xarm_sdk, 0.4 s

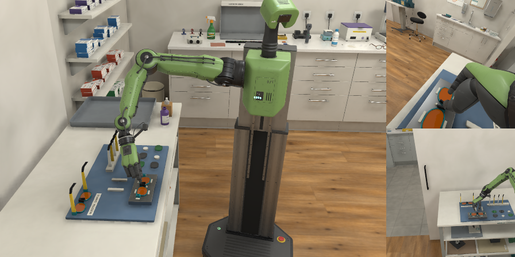R 449 -438 88, -3 27 -96, 96 27 4, 8, tips 15 31 125, 15 63 126, 6 43 74, -10 41 66. Base. Camera 1526 35 915, -86 -21 -46, -24 97 1
arm.set_servo_cartesian([449.0, -438.1, 87.9, 177.4, -15.6, 106.6])
arm.set_gripper_position(67)
arm.move_thumb(15.3, 30.8, 124.8)
arm.move_index(15.0, 63.5, 126.0)
arm.move_middle(5.9, 43.2, 74.0)
arm.move_ring(-9.9, 40.5, 65.6)
base.move(0.0, 0.0, 0.0)

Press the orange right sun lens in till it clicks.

arm.set_servo_cartesian([466.4, -430.4, 108.7, 177.6, -8.9, 117.5])
arm.set_gripper_position(62)
arm.move_thumb(15.3, 30.5, 124.7)
arm.move_index(14.6, 63.3, 125.9)
arm.move_middle(6.3, 42.9, 73.7)
arm.move_ring(-9.9, 40.6, 65.7)
